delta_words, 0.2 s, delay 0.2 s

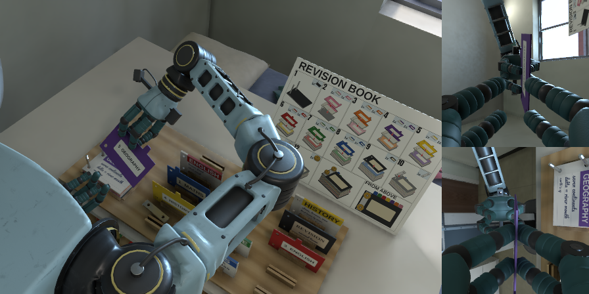R -134 689 585, -60 72 -36, 41 66 63, 0, tips 19 -5 130, 19 6 130, -19 5 131, -19 -6 130. L -204 763 511, 67 -62 40, 35 74 58, 17, tips 18 16 131, 19 -17 131, -19 -16 131, -19 16 131. Base. Camera 897, 7 77 64, 100 -9 0

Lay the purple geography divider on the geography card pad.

R left 41 up 1 away 4 tipnear 4 cw 1 tipleft 5t500521487i500468477m500467475r500533476 L right 0 tipaway 0 open 1t500500500i500499499m500500500r500500500 B500500500
